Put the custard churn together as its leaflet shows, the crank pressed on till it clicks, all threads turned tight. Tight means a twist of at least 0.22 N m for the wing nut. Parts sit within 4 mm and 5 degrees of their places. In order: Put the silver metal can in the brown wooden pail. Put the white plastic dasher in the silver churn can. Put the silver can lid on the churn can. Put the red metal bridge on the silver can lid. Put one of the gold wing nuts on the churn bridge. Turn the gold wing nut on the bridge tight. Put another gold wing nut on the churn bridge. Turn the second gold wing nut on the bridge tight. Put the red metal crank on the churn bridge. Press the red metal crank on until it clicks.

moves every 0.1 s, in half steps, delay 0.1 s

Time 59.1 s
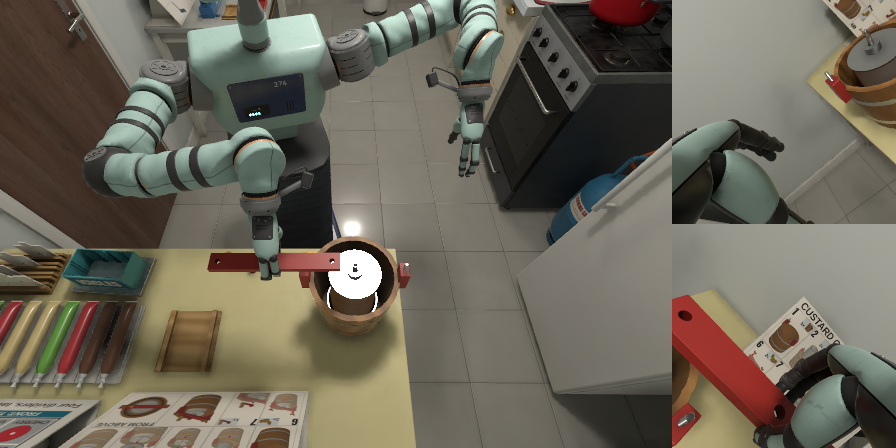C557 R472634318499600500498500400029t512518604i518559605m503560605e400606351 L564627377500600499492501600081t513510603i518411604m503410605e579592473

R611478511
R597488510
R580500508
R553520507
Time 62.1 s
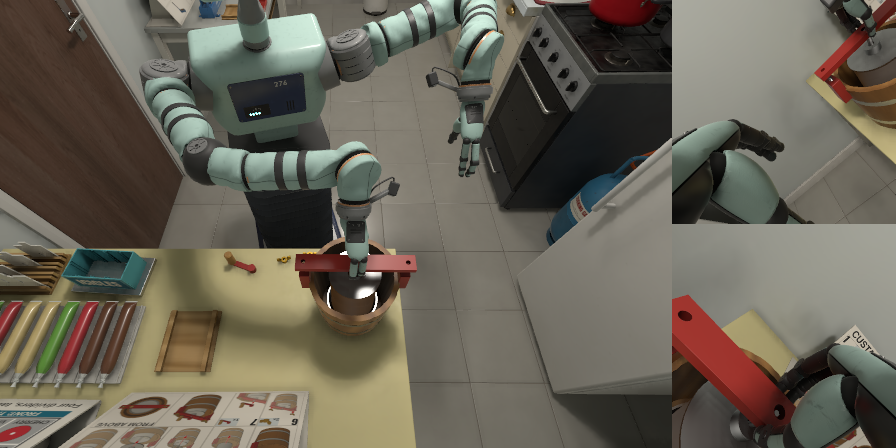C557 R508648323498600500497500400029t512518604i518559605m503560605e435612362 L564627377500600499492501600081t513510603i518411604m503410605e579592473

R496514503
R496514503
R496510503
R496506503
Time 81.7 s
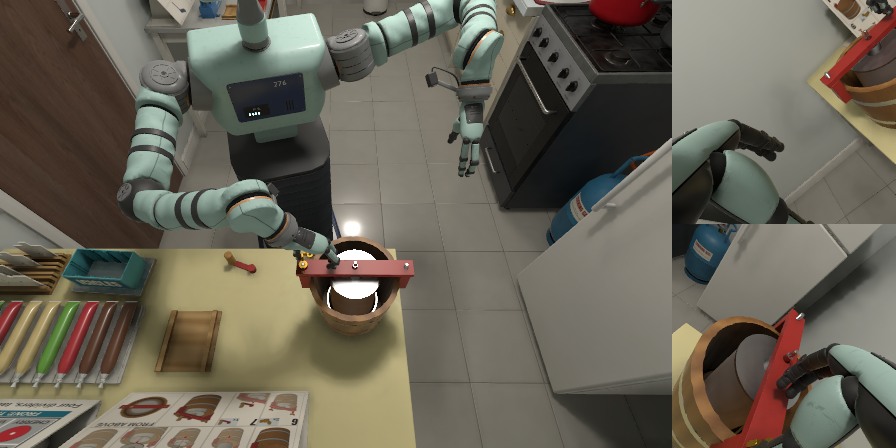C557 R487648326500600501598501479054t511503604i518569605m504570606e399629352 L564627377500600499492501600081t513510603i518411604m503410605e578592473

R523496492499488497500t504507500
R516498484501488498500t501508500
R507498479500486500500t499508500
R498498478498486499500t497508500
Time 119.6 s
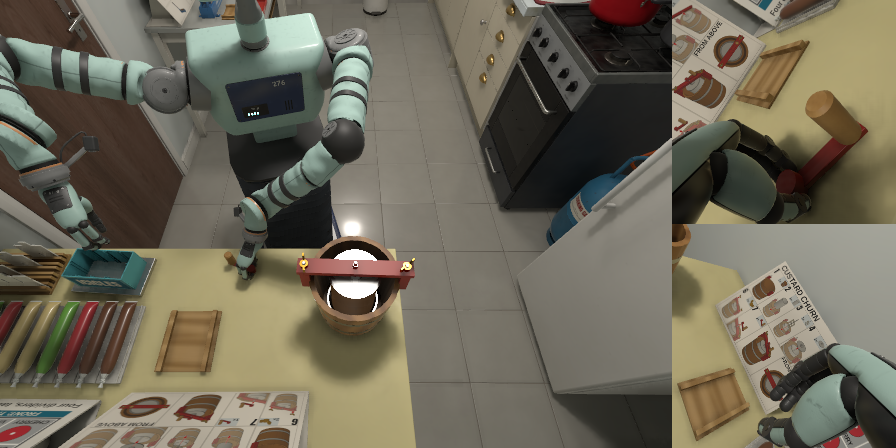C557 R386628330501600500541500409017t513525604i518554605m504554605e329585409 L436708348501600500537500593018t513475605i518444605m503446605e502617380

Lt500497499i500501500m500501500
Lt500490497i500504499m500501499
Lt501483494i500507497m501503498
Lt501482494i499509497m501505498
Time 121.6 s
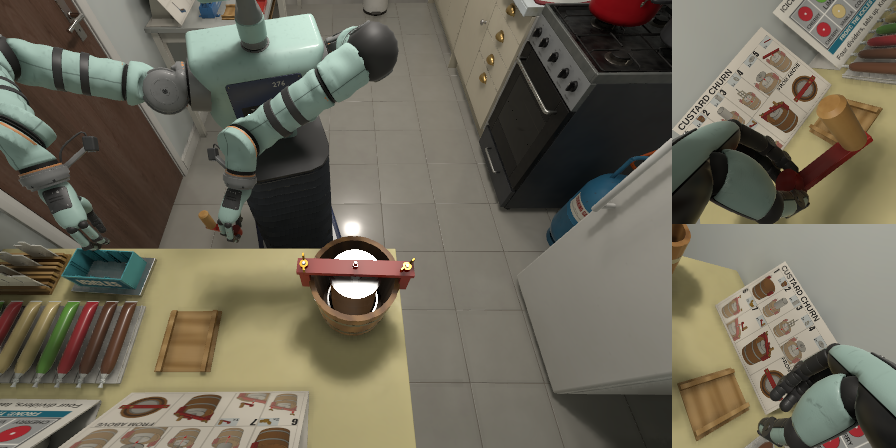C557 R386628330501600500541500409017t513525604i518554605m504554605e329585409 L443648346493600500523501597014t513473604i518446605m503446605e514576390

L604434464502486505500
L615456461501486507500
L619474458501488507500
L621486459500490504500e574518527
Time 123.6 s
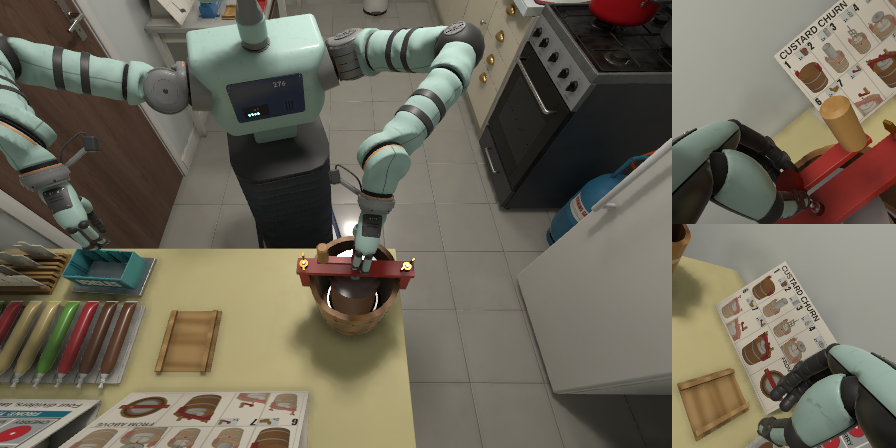C557 R386628330501600500541500409017t513525604i518554605m504554605e329585409 L507641323483599499501501600014t513473605i518446605m503447605e558584406

L501512510
L502510505
L501508503
L501510503
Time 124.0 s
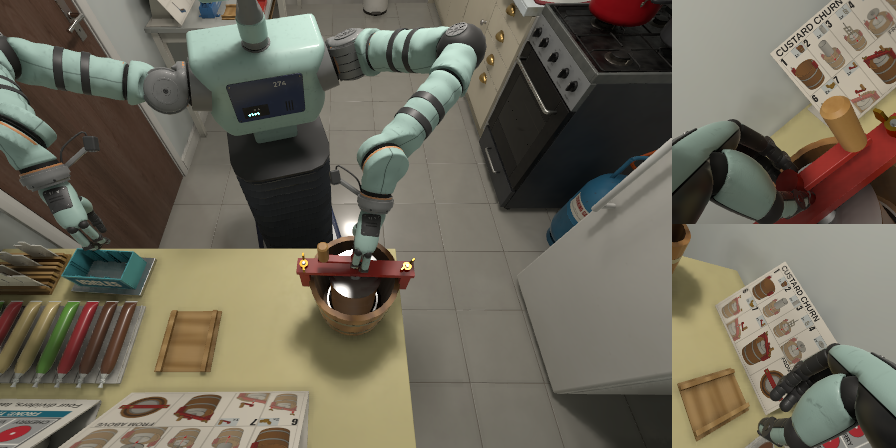C557 R386628330501600500541500409017t513525604i518554605m504554605e329585409 L507644325484599498502502600014t513473605i518446605m503447605e559585407

L501510503
L501510503e496500495
L501510503
L501506503
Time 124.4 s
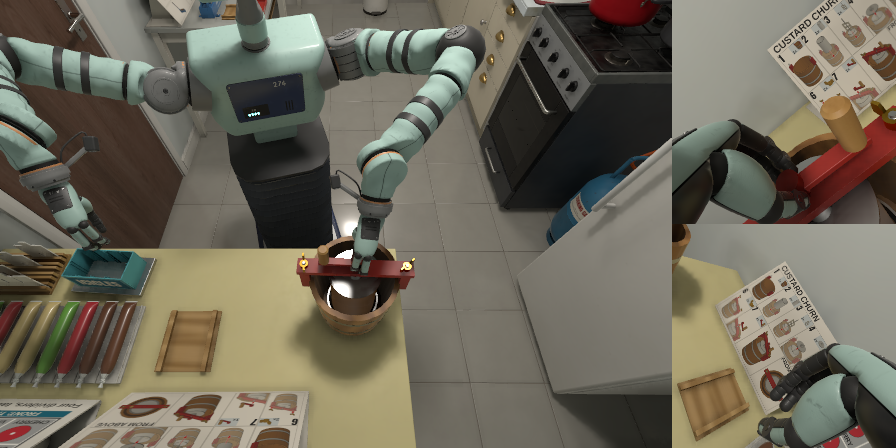C557 R386628330501600500541500409017t513525604i518554605m504554605e329585409 L507647324484599498502502600014t513473605i518446605m503447605e559586407

L501504503
L501502503
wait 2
Lt500493498i500504499m501503499
Lt500498500i500501500m500501500
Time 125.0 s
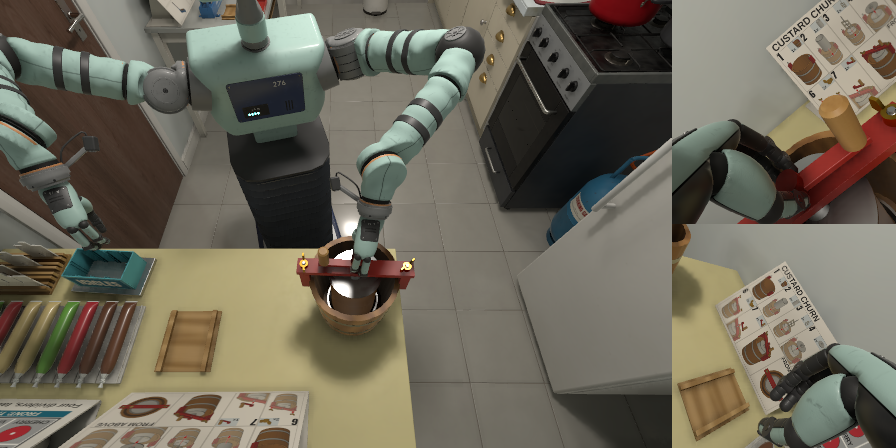C557 R386628330501600500541500409017t513525604i518554605m504554605e329585409 L507648324484599498502502600016t513474605i518446605m503446605e559586406

Lt500501500i500499500m500499500
Lt500501500i500499500m500498500
Lt500502500i500498500m500498500
Lt500502500i500497500m500497500
L501496503t500507500i500494500m500494500
Lm500496500
Li500498500m500497500
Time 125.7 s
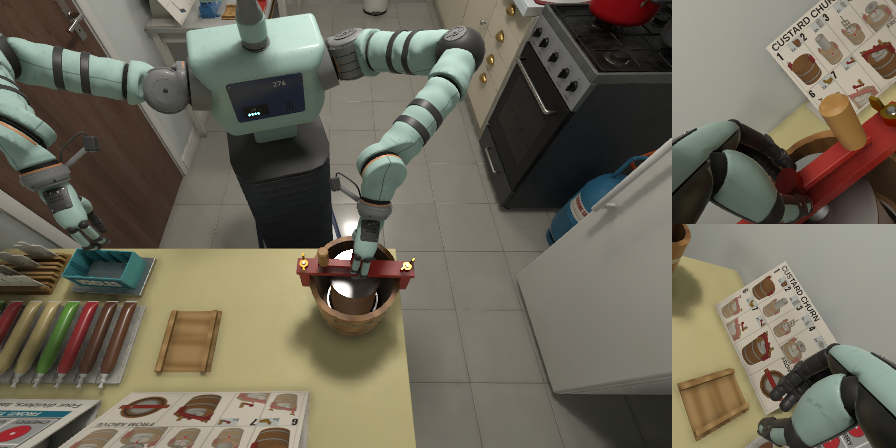C557 R386628330501600500541500409017t513525604i518554605m504554605e329585409 L507649324484599498502502600026t513479605i518441605m503441605e559586406

hold
hold
hold
L501486503500498491500
L499474502503498481500t500495499i500502500m501502500
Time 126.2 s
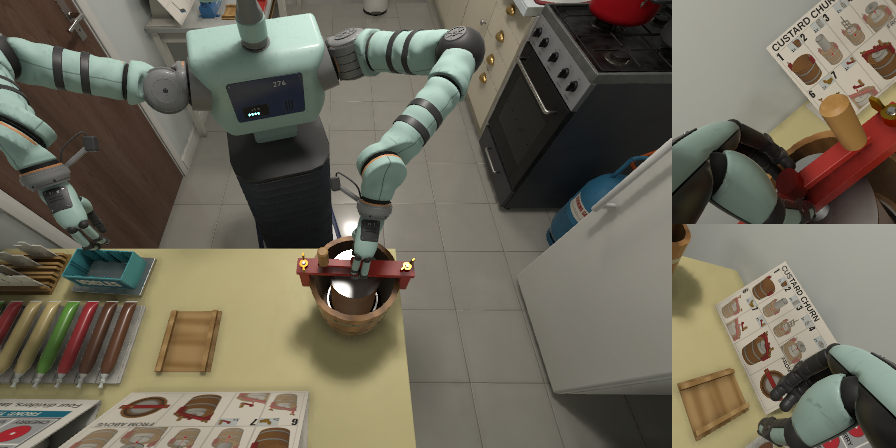C557 R386628330501600500541500409017t513525604i518554605m504554605e329585409 L507648324485599498502502600030t513482605i518440605m503440605e559586406

L496470500503500479500t500493499i500504500m501504500
L496472500502500480500i500504500m500504500
L499482502i500504500m500504500
L501492503500500496500t500497500i500504500m500504500
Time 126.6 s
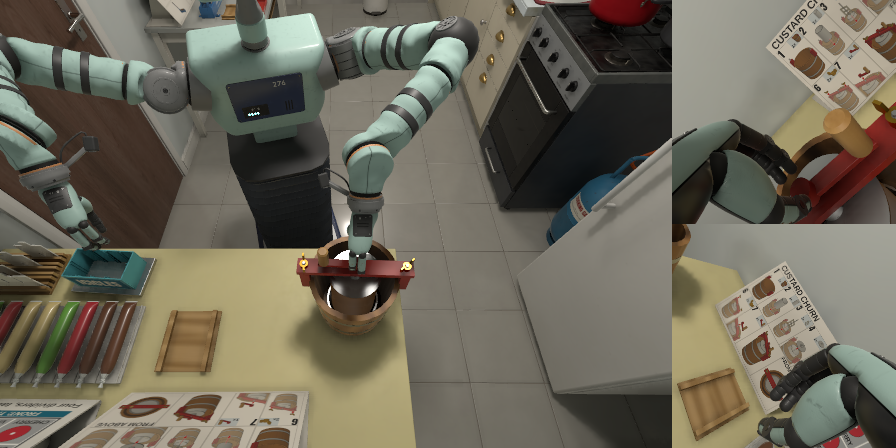C557 R386628330501600500541500409017t513525604i518554605m504554605e329585409 L507643324499600500502500600021t513476604i518443605m503443605e554581404

Li500504500m500504500
Lt499498500i500504500m500504500
Lt499497500i500505500m500504500
L501498503i500505500m500504500
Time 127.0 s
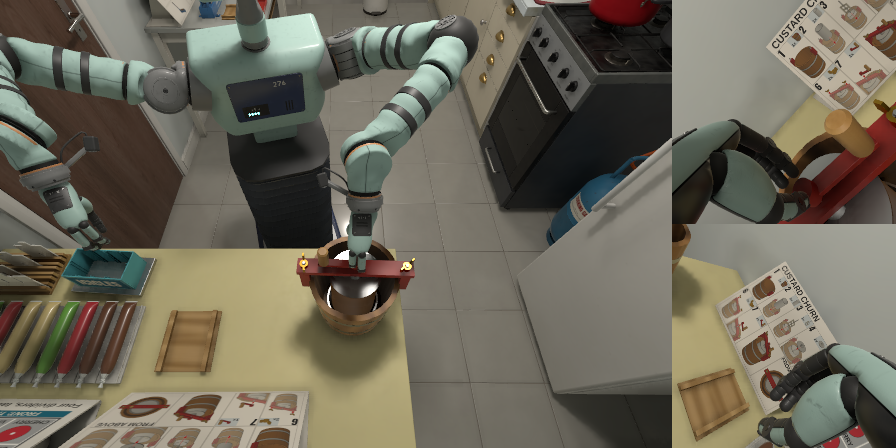C557 R386628330501600500541500409017t513525604i518554605m504554605e329585409 L507643324500600500502500600014t513474604i518448605m503448605e553580404

Lt500497500m500504500
Lt500497500
Lt500501500m500499500
Lt501489496i499508497m500503498
L503506504t500498500i500501500m500500501
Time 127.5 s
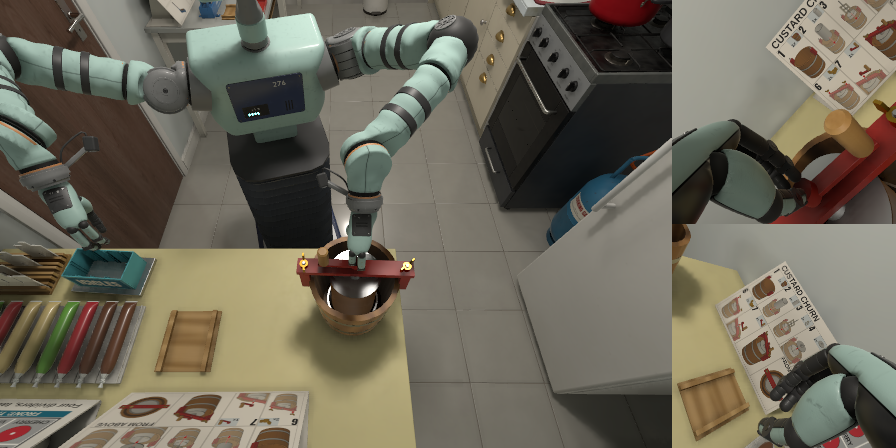C557 R386628330501600500541500409017t513525604i518554605m504554605e329585409 L507643324500600500502500600006t513471604i518452605m504452605e553581404

L501514503t502486495i499509496m500505498
L501516503t503476488i499515492m500509496
L503518504t504471483i499519489m501510495
L503524504t504481490i499514493m501505498
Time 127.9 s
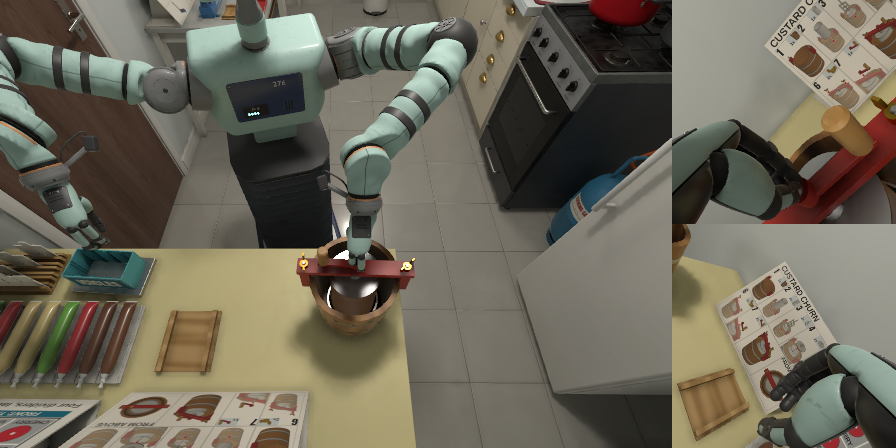C557 R386628330501600500541500409017t513525604i518554605m504554605e329585409 L507645324500600500502500600000t512463602i517457603m503456603e553581404

L503530504t504487493i499511495m500503499
Lt501509504i501494503m500496503
Li501493504m499495503
L507516504i502492504m500496502
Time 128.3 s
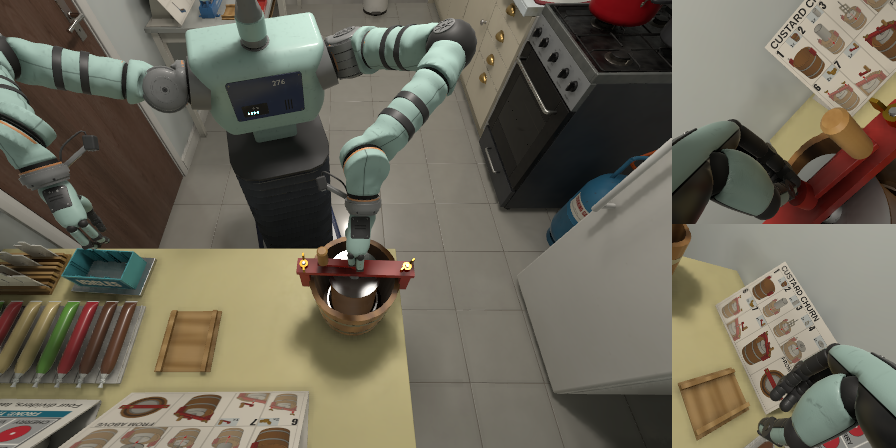C557 R385628331501600500541500409017t513525604i518554605m504554605e329585409 L506645324499600499502501600000t510462601i516458603m504457603e553582403

L505506503t502507503i502492503m500496502
L504496500t502506502i502491502m500496501
L504486502t502507502i502491502m500497501
L502486505i501493502
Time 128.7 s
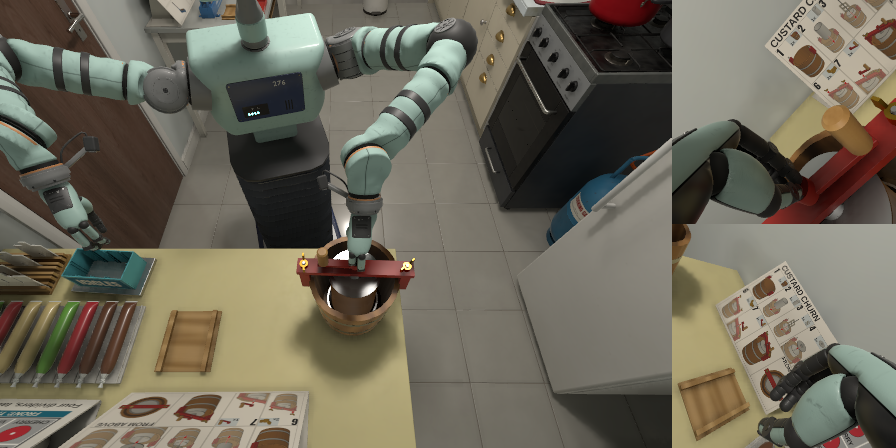C557 R386628330501600500541500409017t513525604i518554605m504554605e329585408 L507644324500600500502500600000t512466604i518454605m504453605e553582404

Lt500501500i499500500m500501500
Lt499499500i499504499
L501496503i499505499
Rt500497500i500503500m500503500 L502494501t500502500i500500499m500497500
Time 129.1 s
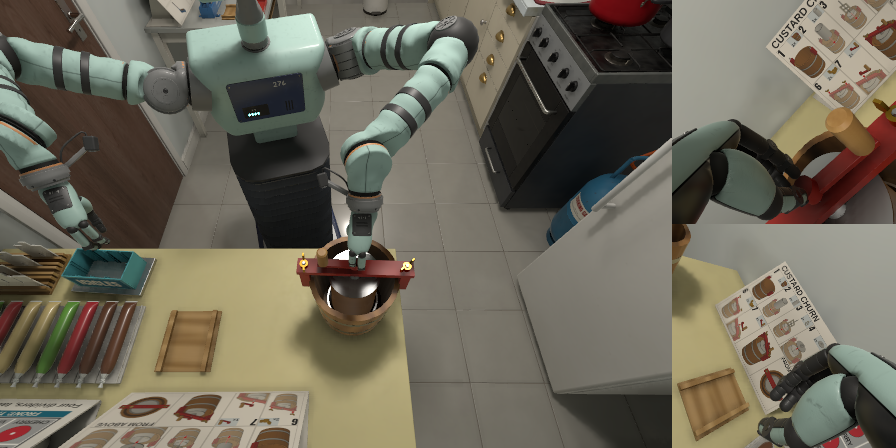C557 R386628330501600500541500409017t513525604i518554605m504554605e329585409 L507643324500600500502500600007t513470605i518449606m504452605e553581404

Rt500492500i500508500m500509500 L502478501t500507499i500493499m500491500
Rt500487500i500513500m500514500 L507460504t500513500i500487500m500486500
Rt500483500i500517500m500517500 L526450514t500517500i500483500m500483500
Rt500485500i500514500m500514500 L549446527t500519500i500482500m500482500
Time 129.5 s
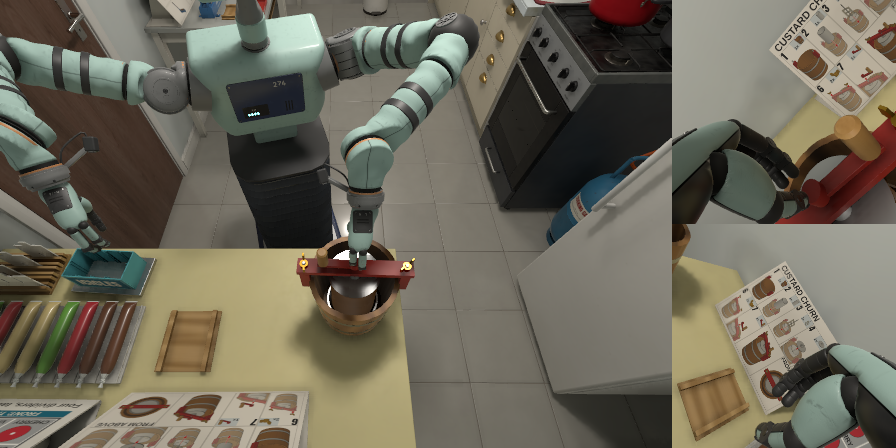C557 R386628330501600500541500409031t512518604i518561606m503562605e329585409 L507639324500600500502500600018t513475605i518445605m504445605e553579405

L573442538t500516500i500484500m500485500
L591438543e546490566
L598438547e543492572
L598442547m500498500
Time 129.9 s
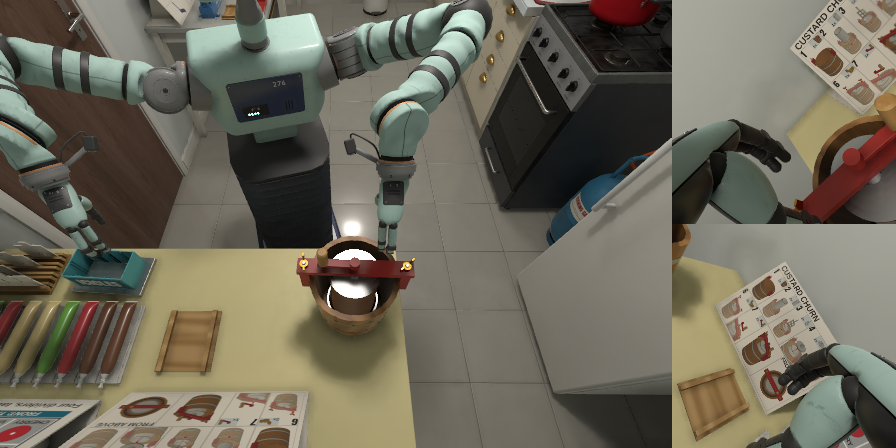C557 R386628330501600500541500409059t512504605i518575606m503575605e329585409 L522626331500600500502500600056t513495605i518426606m504426605e562577418

L592448544
L581454540
L566466534
L552478526
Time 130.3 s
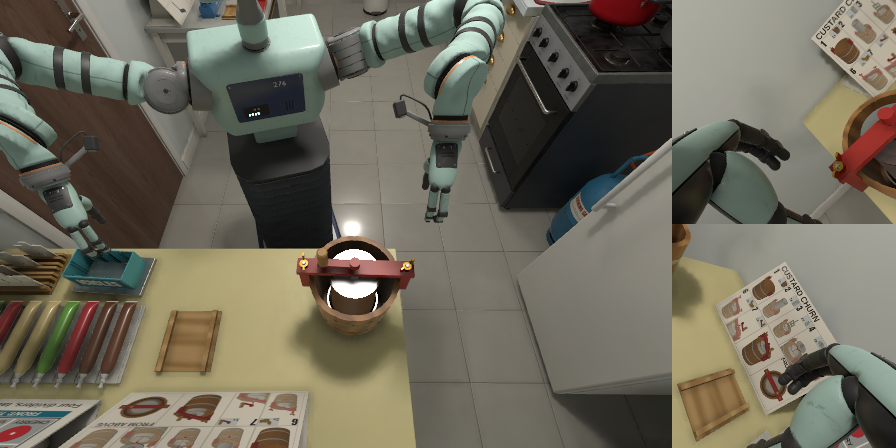C557 R386628330501600500541500409060t512503605i518575606m503575605e329585409 L542615340500600500502500600060t513497605i518424606m504424605e570578432

L533498516
L516512509
L504510505
hold
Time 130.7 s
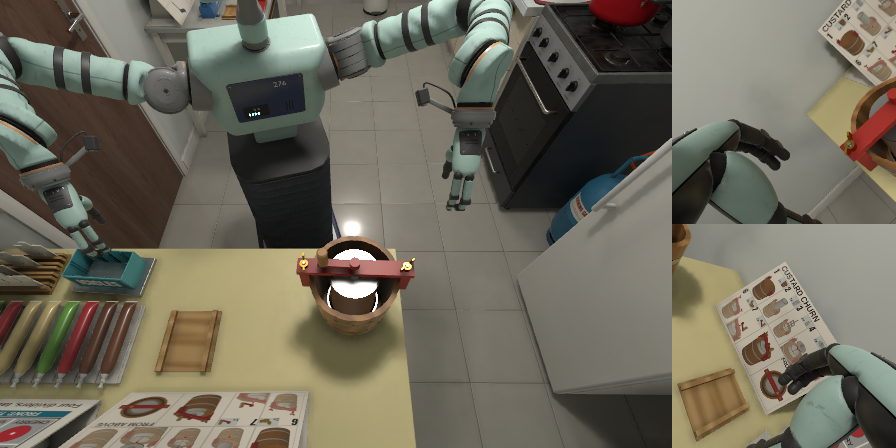C557 R386628330501600500541500409060t512503605i518575606m503575605e329585409 L550615344500600500502500600060t513497605i518424606m504424605e573580437

hold
hold
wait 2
R498498504
R496498503
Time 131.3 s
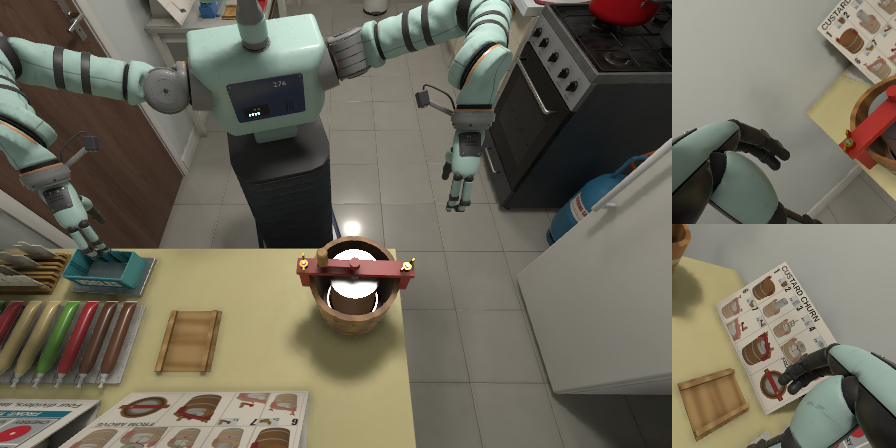C557 R386628330501600500541500409060t512503605i518575606m503575605e329585409 L550615344500600500502500600060t513497605i518424606m504424605e573580437

hold
hold
hold
hold
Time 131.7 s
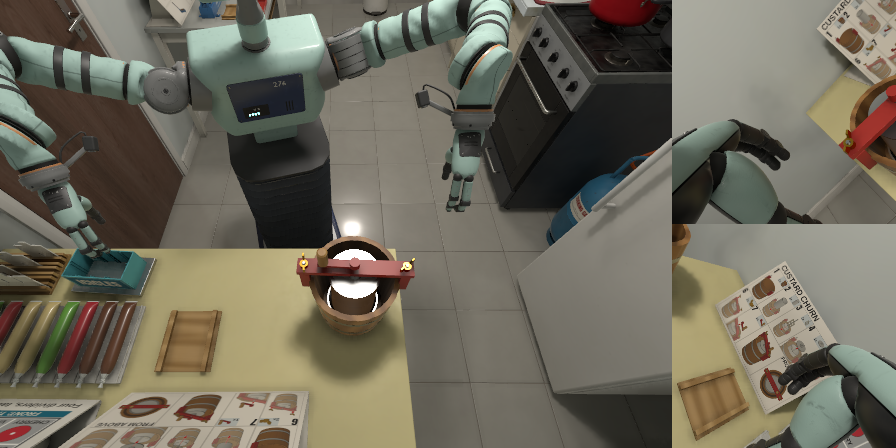C557 R385628330501600500541500409060t512503605i518575606m503575605e329585409 L550615344500600500502500600060t513497605i518424606m504424605e573580437

hold
hold
hold
hold
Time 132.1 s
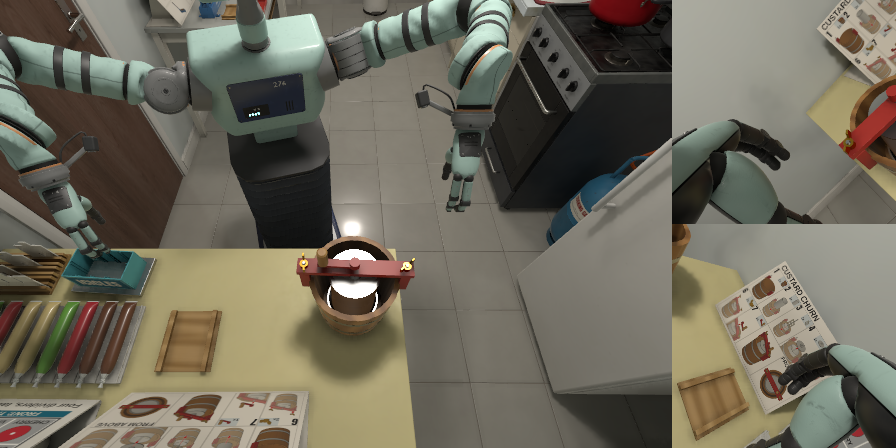C557 R385628330501600500541500409060t512503605i518575606m503575605e329585409 L550615344500600500502500600060t513497605i518424606m504424605e573580437

done
